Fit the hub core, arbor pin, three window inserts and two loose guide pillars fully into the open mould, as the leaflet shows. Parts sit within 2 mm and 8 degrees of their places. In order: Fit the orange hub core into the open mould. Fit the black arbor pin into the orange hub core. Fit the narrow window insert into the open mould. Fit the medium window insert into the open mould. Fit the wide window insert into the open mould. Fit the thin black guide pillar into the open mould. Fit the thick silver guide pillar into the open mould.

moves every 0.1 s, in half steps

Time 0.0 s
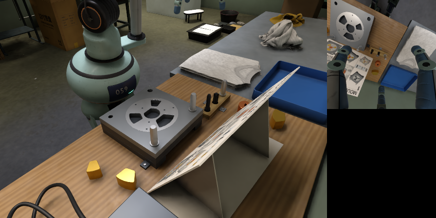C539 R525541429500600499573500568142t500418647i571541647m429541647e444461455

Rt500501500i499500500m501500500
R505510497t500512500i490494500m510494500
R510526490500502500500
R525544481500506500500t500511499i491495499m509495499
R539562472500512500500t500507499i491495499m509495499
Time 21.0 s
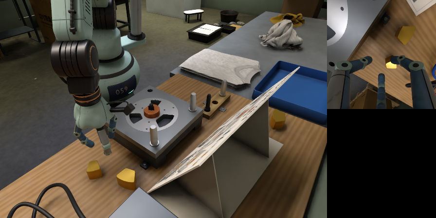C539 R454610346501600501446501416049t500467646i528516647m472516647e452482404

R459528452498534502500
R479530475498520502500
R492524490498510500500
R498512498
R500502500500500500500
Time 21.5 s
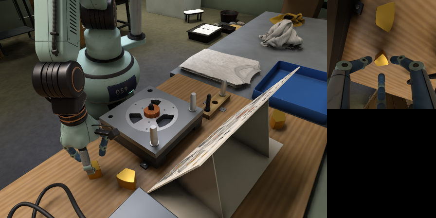C539 R448616339501600500432500427049t500467646i528516647m472516647e450488397

hold
hold
R500518500500502500500
R498534500500506500500t500504500i496498500m504498500
R498538500
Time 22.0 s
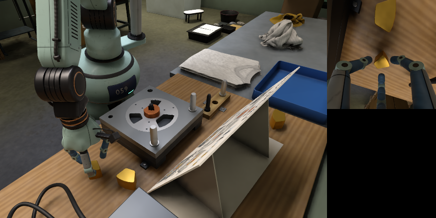C539 R448620339500600500430500428048t500468646i527516647m472516647e450490395

R500530500t500504500i496498500m504498500
R500518500t500504500i496497500m504497500
R500506500t500504500i496497500m504497500
Rt500504500i496497500m504497500
Rt500504500i495498500m505498500
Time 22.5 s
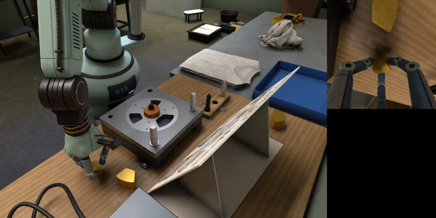C539 R448624339500600500430500429033t500475646i521512647m479512647e450493393

Rt500504501i495498500m505498500
Rt500504501i499500500m501500500
Rt500503498i494496497m506496497
Rt500513493i481489489m519489489
Rt500522488i470483480m530483480
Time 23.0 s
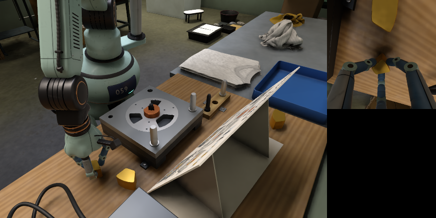C539 R448624339500600500430500429027t500478646i518510646m481511646e450493393

Rt500525486i468482477m532482477
Ri469483478
Rt500524487
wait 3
R500496500
hold
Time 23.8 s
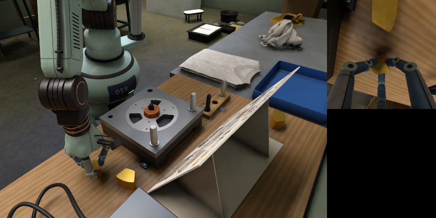C539 R448624339500600500430500429026t500479645i518510646m482511646e450493393

hold
hold
R503478503500494500500
R509456506500486500500
R523436524500472500500
R537428543500456500500
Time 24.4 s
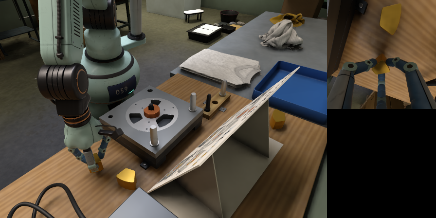C539 R450616341500600500438500421026t500479645i518510646m482511646e451487398

R546432561500438500500
R544446571500424500500
R537458572500416500500
R532468569500412500500
R529476564502410500500i469484479m531481478
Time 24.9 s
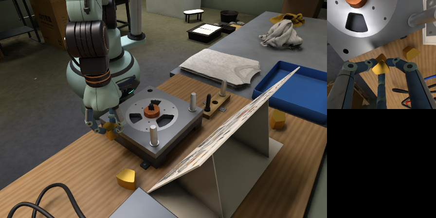C539 R461603359500600499504499400025t500479645i518510646m482511646e455474416

R525480561502410500500
R526482559502410500500
R524484557500412500500
R525486555500412500500
R528486559502412500500
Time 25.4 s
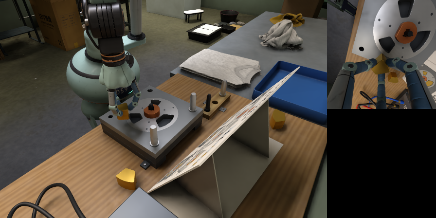C539 R468599375500600499577500436025t500479645i517510646m481510646e455468429

R533486565502410500500
R538488570502410498500
R547490574500416498500
R556494578500422500500
R563506567500438500500
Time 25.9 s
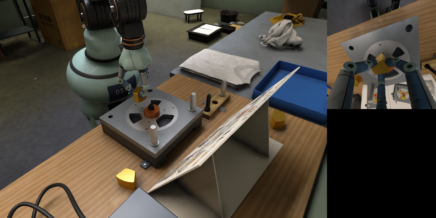C539 R480596394500600499599500511025t500479645i517510646m481510646e455464441

R564516551502454500500
R547524529502472498500
R525524510500484498500
R508516502
hold
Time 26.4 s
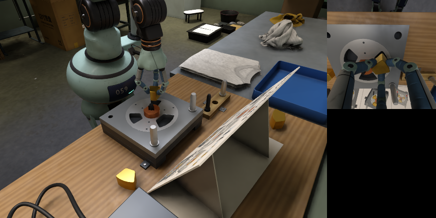C539 R490602402500600500593500536025t500479645i517510646m481510646e460466439

hold
hold
hold
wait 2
R498500500
hold
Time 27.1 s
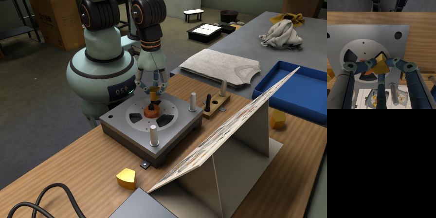C539 R490602402500600500593500536025t500479645i517510646m481510646e460466438

hold
hold
R502510500500498500500
R504522499
R502524498500498500500
R500518498
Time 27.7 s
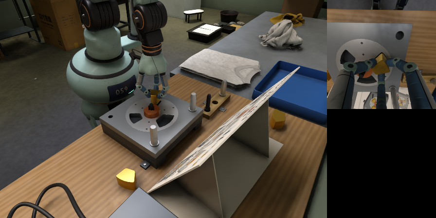C539 R490606401500600500593500537025t500479645i517510646m481510646e463468435

R500514500
R500512500
R500508500
hold
hold
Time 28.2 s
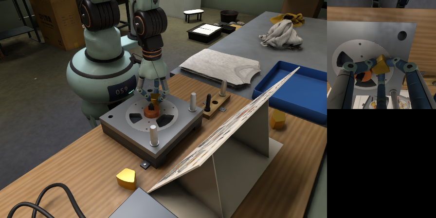C539 R490609401500600500593500537025t500479645i517510646m481510646e465469433

hold
R500506500
R500514500
R500516500
R500514500t500518491i477487486m525485485
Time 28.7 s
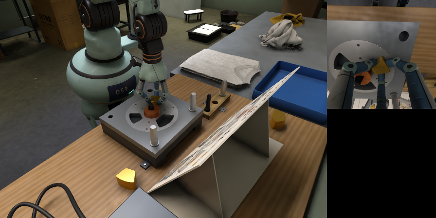C539 R490612401500600500593500537025t500479645i517510646m481510646e467470431

Rt500507497i491495496m509495496
R500498500t500499500i501500500m499500500
Rt500497500i502502500m497501500
Rt500495500i504502500m496502500
Rt500491500i508505500m493504500
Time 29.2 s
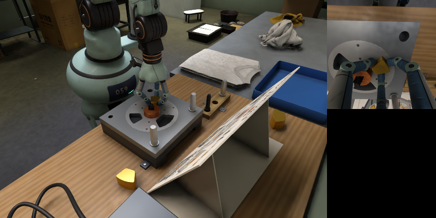C539 R490612401500600500593500537034t500474646i521512646m478512646e467471430

Rt500493501
Rt500498501i504502500m498502500
R500490500t500498500i504502500m497502500
R500472500t500499500i502501500m499501500
R498456498t500493500i506504500m494504500
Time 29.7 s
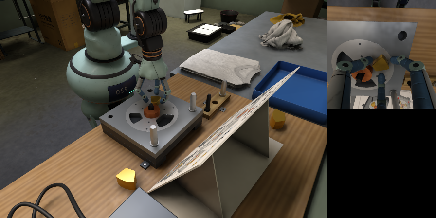C539 R490608401500600500593500537048t500468646i528516646m472516647e465469433

R496446491500498500500m495503500
R486450472502494500500
R471462448502488500500
R459478425500482500500
R452490413500476500500
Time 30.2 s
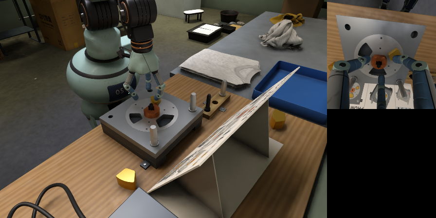C539 R483598389501600501588499547059t500463646i532519646m468519647e458466436

R451498407500468502500
R454500404498460502500
R459504401498454500500
R463508400498452500500
R470514397498452502500
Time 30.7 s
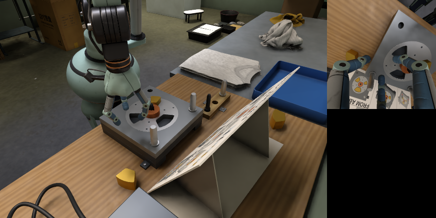C539 R472599362501600501563499577059t500463646i532519646m467519647e458472422

R478520397498454502500
R490528399498460502500
R501538404498468500500
R513550413498476500500
R522560429498482500500
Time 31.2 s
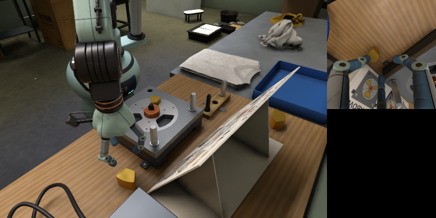C539 R471609337500600501537499593059t500463646i532519646m467519647e459486402

R523556452498488502500
R515542477
R508526493
hold
R502502500
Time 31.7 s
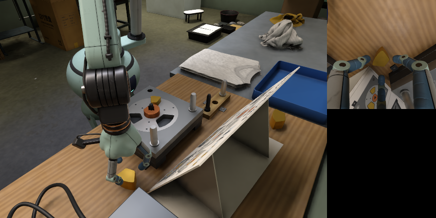C539 R473616332500600500533500594059t500463646i532519646m467519647e461494394

hold
hold
hold
R496516499500502500500
R492532498500504500500t500505500i496497500m504498500
R494538499
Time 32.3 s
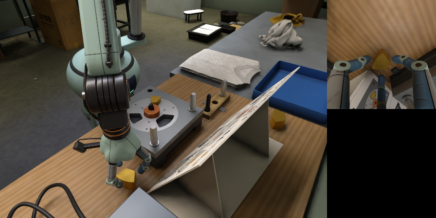C539 R473621332500600500535500594055t500465646i531518646m469518647e462496393

R498532500t500505500m504498500
R500518500t500505500i496498500m504498500
Rt500505500i496498500m504498500
Rt500505500m504497500
Rt500505500i496498500m504497500
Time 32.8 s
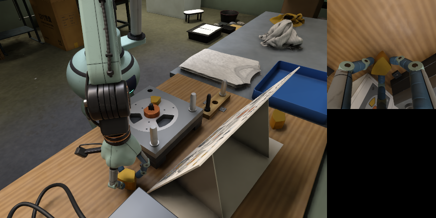C539 R473624332500600500535500594042t500473646i525515646m474515647e462499391

Rt500505500i496498500m504497500
Rt500505500i496498500m500500499
Rt500504498i495497498m507496497
Rt500514494i482490492m520489491
Rt500518491i477486487m526485487
hold
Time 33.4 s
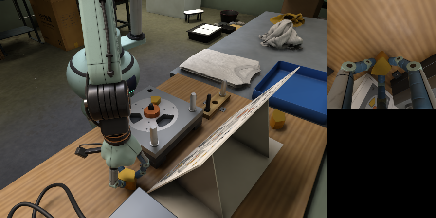C539 R473624332500600500535500594035t500476646i523513646m476514646e462499391

Rm524486488
hold
R500496500i477488488
R500478502500502500500
R496454509500506500500t500518491i476488487m525485486
R492430529500514500500t500521490i473486485m528484484
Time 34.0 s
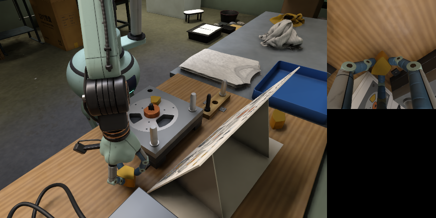C539 R472620332500600500537500593035t500476646i523513646m476514646e461496393

R489416551500524500500t500523488i470484482m531482481
R492420572500538500500t500524487i469483480m532481479
R499432588500550500500
R509446596502560500500m532481480
R514454603502566500500
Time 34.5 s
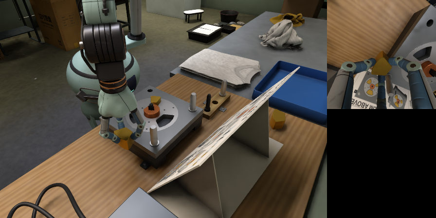C539 R471601352500600499570501572035t500477645i523513646m477514646e459477413

R516468604502560500500
R516478604502552498500
R511492597502538498500
R506506583502524500500
R501520551502512500500
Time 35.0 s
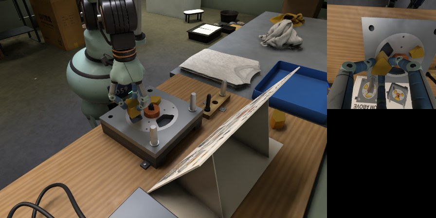C539 R475598378500600500593500538035t500477645i523513646m476514646e457468431

R499528524502506500500
R500518508
Ri468484480
R500496500
hold
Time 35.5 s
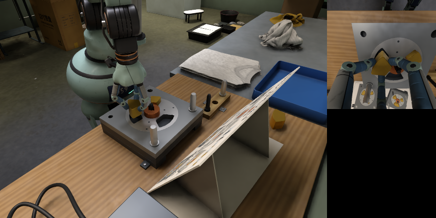C539 R474602382500600500594500535035t500477645i522513646m476514646e458469429

R500500500
R500512500
R500522500
R498522500
R498516500
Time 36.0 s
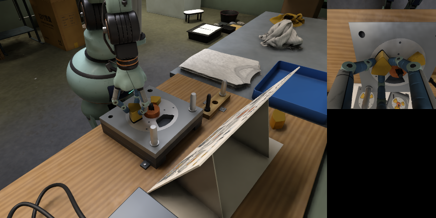C539 R474606381500600500594500535035t500477645i522513646m476513646e459470426

R500512500
R500512500
hold
R500500500
hold
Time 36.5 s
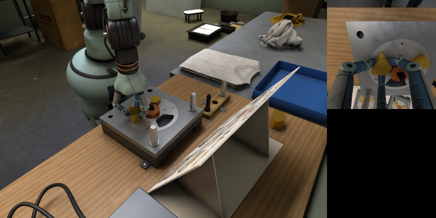C539 R474609381500600500594500535035t500477645i522513646m476514646e460472424

hold
R500506500
R500512500
R500514500
R500514500t500518492i475487486m526486486
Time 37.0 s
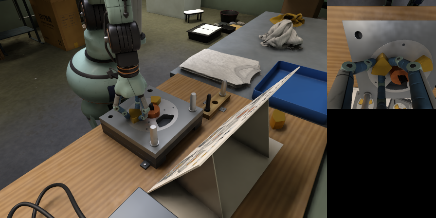C539 R474612381500600500594500535035t500477645i522513646m476514646e461473422

Rt500506498i491495497m509495497
Rt500499500i501501500m499501500
R500502500t500497500i502502500m497501500
Rt500496500i504503500m496502500
Rt500490500i507505500m492504500
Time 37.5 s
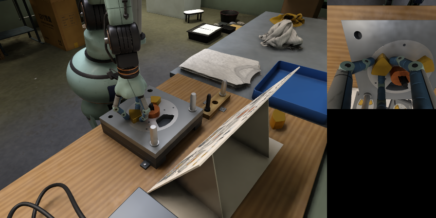C539 R474612381500600500594500535043t500473646i526515646m473515646e461473421

R500500500t500490500i507504500m494503500
Ri504502500m495503500
R500496500t500496500i503501500m497502500
R500482500t500498501
R502466502t500493501i506503501m495503501
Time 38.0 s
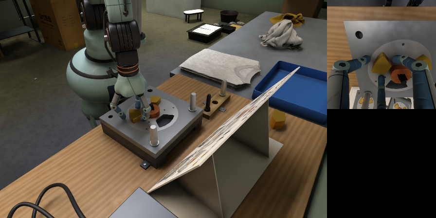C539 R474609381500600500594500535059t500463646i532519646m467519646e461472422

R506454510498504500500m496503500
R517450524500510500500
R539458548500520500500i502501500
R559472564500530500500
R574484572502544500500
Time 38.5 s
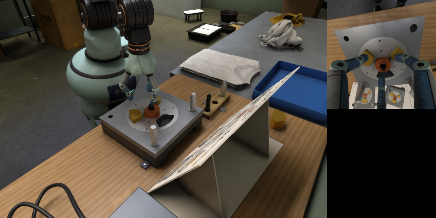C539 R484599393500600499599501517070t500457647i537521647m463522646e458466436

R583492570502552498500
R590496565500550498500
R597498561500542498500
R601502553502528498500
R601504545502514498500
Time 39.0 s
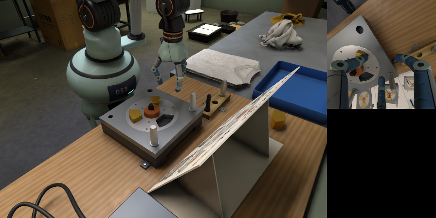C539 R509598409500600499598500481070t500457647i537521647m463522646e464467440

R606504540502506498500
R607504534
R609504524
R611506517
R610508510
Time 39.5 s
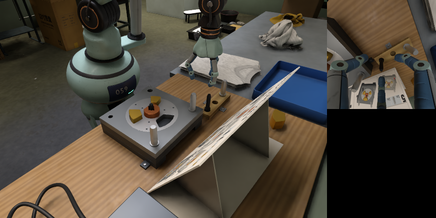C539 R538599416499600500598501479070t500457647i537521647m463522646e480473438

R610510502
R608510493
R610512486
R610514475
R606518466
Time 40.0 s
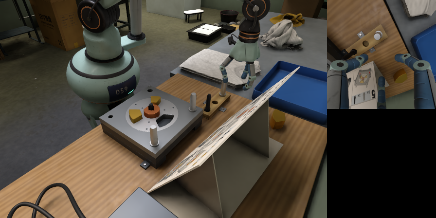C539 R568602412499600500598501479070t500457647i537521647m463522646e499488435

R597520458
R595524450
R589528440
R582534436
R567540437
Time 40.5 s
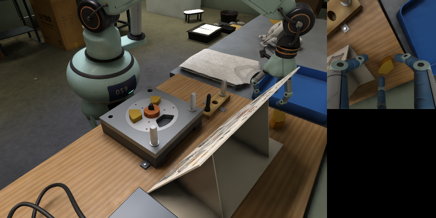C539 R592610397499600501598501479070t500457647i537521647m463522646e516513428

R549540445
R529534461
R513524480
R504512493
hold
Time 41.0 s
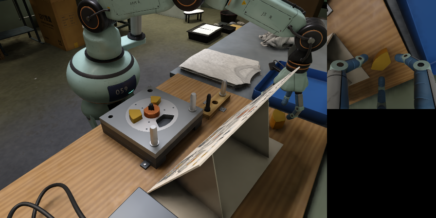C539 R597616390500600500598500479070t500457647i537521647m463522646e521530424

hold
R504518493500498500500
R505534489t500505500i495497500m504497501
R504540491
R501530496t500505500m504497500
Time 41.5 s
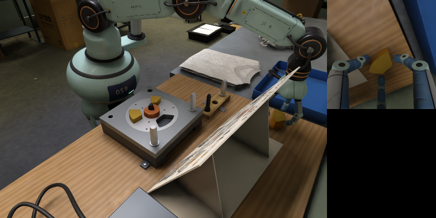C539 R598623389500600500598500480062t500461647i534519647m466520647e522536423

R500518500t500506500i495497500m505497500
R500506500t500506500i495497500m505497500
Rt500506500i495497500m505497500
Rt500506500i495497500m505497500
Rt500506500i499500500m501500500
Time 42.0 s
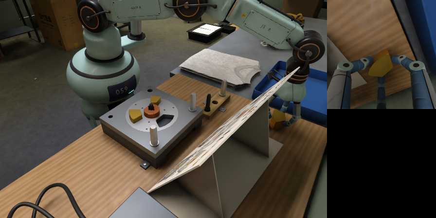C539 R598624389500600500598500480049t500470647i529517647m471517647e522537423

Rt500506499i500500499
Rt500501500i497499499m502499499
Rt500510496i484491494m516491494
Rt500519492i472484487m528484487
Rt500527486i464479479m535479479
Rt500526487i465480480m534480480
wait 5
R502496500
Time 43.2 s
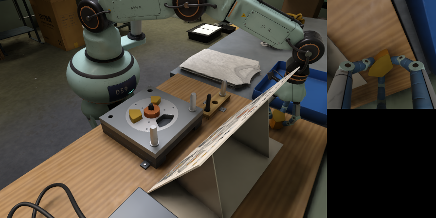C539 R598624389500600500598500480044t500473646i527516646m472516646e522537423

hold
hold
hold
R497476505
R491454514500502500500
R476434534500512500500
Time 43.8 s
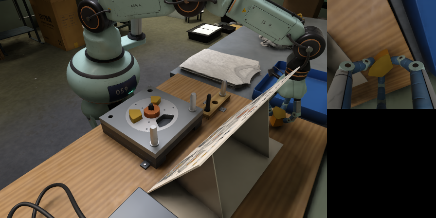C539 R598620390500600500598500480044t500473646i527516646m472516646e521532424

R462422549500522500500
R452420557500530500500
R444424559500538502500
R436432555502546502500
R432434555502554500500
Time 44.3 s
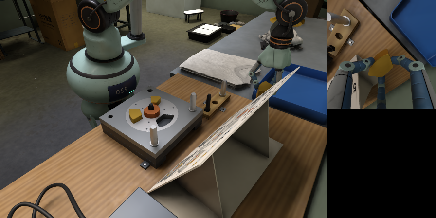C539 R585602404500600500587500451044t500473646i527516646m472516646e510502432

R426436549502562500500
R422438546502572502500
R418444539502582502500
R417450531500586502500
R416456520502590502500
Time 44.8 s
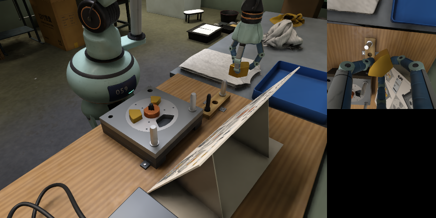C539 R564587416501600499536499407044t500473646i527516646m472516646e492480439

R417460514502590502500
R419466506502590502500
R422470499502588502500
R420476490500590502500
R420480484500590502500
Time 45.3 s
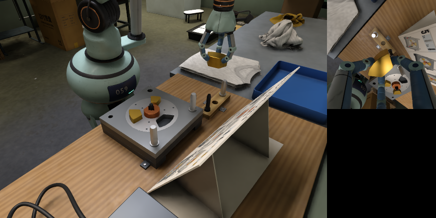C539 R542579417500600500455500410044t500473646i527516646m472516646e473469443

R419484478500590500500
R419490468502588500500
R419498457502588502500
R419504449500586502500m535482480
R421510439500582502500
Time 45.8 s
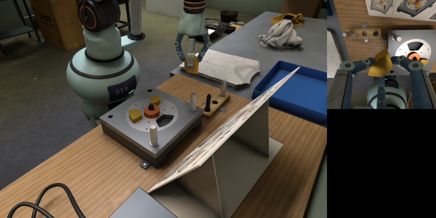C539 R519579407501600500404501473044t500473646i527516646m472516646e460464445

R427516432500576502500
R435528426500566502500
R442538421500556502500
R452546422500546502500
R462556424498540502500
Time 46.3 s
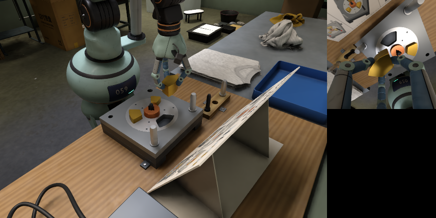C539 R502588388500600501405500532044t500473646i528516646m473516646e461467437

R474560441498530502500
R484558460498522502500
R495544478498514500500
R500524492498508500500m534480480
R500508500
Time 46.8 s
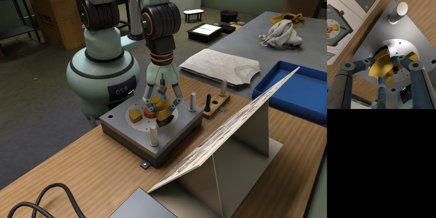C539 R498602378500600500413500550044t500473646i528516646m473516646e467473425

R500500500
hold
hold
R500508498
R500520498
